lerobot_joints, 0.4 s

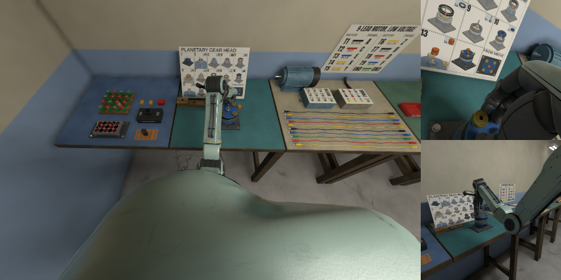R joints 23 28 98 -19 -93 25, 646 -298 1005, 1 0 -100, 57 -82 1, 25, tips 20 35 148, 31 81 151, 8 78 150, -13 48 79. Torso joints 688. Base. Camera 94 -22 1652, 48 -17 -86, -33 -94 0
{"j1.pos": 23.4, "j2.pos": 28.0, "j3.pos": 98.5, "j4.pos": -18.6, "j5.pos": -93.2, "j6.pos": 25.3, "grip.pos": 22, "thumb_x.pos": 20.0, "thumb_y.pos": 35.1, "thumb_z.pos": 148.4, "index_x.pos": 31.2, "index_y.pos": 80.8, "index_z.pos": 151.0, "middle_x.pos": 8.2, "middle_y.pos": 78.5, "middle_z.pos": 150.1, "ring_x.pos": -13.4, "ring_y.pos": 48.4, "ring_z.pos": 79.2, "t1.pos": 687.8, "forward.pos": 0.0, "left.pos": 0.0, "turn_left.pos": 0.0}

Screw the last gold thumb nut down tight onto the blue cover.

{"j1.pos": 19.9, "j2.pos": 31.5, "j3.pos": 92.3, "j4.pos": -20.6, "j5.pos": -92.1, "j6.pos": 29.0, "grip.pos": 20, "thumb_x.pos": 19.9, "thumb_y.pos": 34.2, "thumb_z.pos": 148.5, "index_x.pos": 30.1, "index_y.pos": 76.4, "index_z.pos": 149.9, "middle_x.pos": 8.2, "middle_y.pos": 77.5, "middle_z.pos": 150.1, "ring_x.pos": -13.4, "ring_y.pos": 48.4, "ring_z.pos": 78.7, "t1.pos": 687.6, "forward.pos": -0.5, "left.pos": 0.0, "turn_left.pos": -0.1}
